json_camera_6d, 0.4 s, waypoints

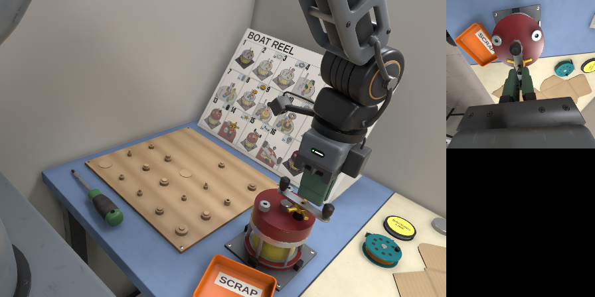R 135 62 516, -16 84 52, 63 -32 71, 9. Base. Camera 455, 15 -84 -52
{"arm": {"position": [0.135, 0.062, 0.516], "rotation": [-0.763, -0.439, 0.475, 0.627, -0.324, 0.708], "gripper": 0.009}, "base": [0.000, 0.000, 0.000]}

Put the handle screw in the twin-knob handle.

{"arm": {"position": [0.134, 0.070, 0.520], "rotation": [-0.764, -0.432, 0.479, 0.628, -0.327, 0.706], "gripper": 0.006}, "base": [0.000, 0.000, 0.000]}
